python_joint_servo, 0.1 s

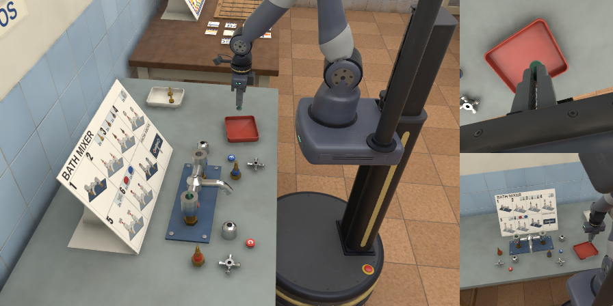R joints 12 27 116 0 37 -3, 370 -64 932, 0 0 -100, -15 -99 0, 5. Torso joints 549. Base. Camera 430 1111 1732, -2 -75 -66, -100 1 2
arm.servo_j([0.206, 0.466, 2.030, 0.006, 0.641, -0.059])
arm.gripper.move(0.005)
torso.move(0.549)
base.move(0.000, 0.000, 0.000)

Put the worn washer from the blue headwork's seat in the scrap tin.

arm.servo_j([0.204, 0.492, 2.043, 0.006, 0.603, -0.058])
arm.gripper.move(0.000)
